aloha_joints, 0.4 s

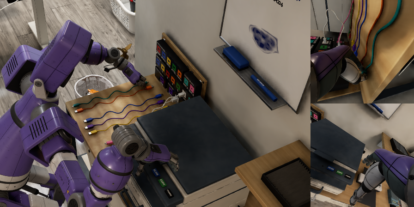R joints 62 87 31 99 -89 115 -172, 340 -481 459, 0 0 -100, 100 0 0, 96, tips 15 -12 123, 21 106 124, 4 106 125, -13 107 122. L joints 80 56 -66 63 134 -37 -136, 637 349 13, 71 5 -71, -7 100 0, 0, tips 15 -36 124, 16 -57 126, 6 -44 68, -10 -40 60. Torso joints 363. Base. Camera -61 -1308 1675, 30 64 -71, 92 -38 4
[1.396, 0.981, -1.151, 1.096, 2.343, -0.641, -2.371, 0.00, 0.015, -0.036, 0.124, 0.016, -0.057, 0.126, 0.006, -0.044, 0.068, -0.010, -0.040, 0.060, 1.079, 1.526, 0.539, 1.724, -1.549, 2.002, -2.998, 1.00, 0.015, -0.012, 0.123, 0.021, 0.106, 0.124, 0.004, 0.106, 0.125, -0.013, 0.107, 0.122, 0.363, 0.000, 0.000, 0.000]

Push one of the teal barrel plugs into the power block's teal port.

[1.443, 1.045, -1.199, 1.249, 2.265, -0.580, -2.221, 0.00, 0.017, -0.056, 0.116, 0.020, -0.035, 0.116, 0.006, -0.044, 0.064, -0.010, -0.041, 0.057, 1.079, 1.526, 0.539, 1.723, -1.549, 2.002, -2.999, 1.00, 0.015, -0.012, 0.123, 0.021, 0.106, 0.124, 0.004, 0.106, 0.125, -0.013, 0.107, 0.122, 0.363, 0.000, 0.000, 0.000]
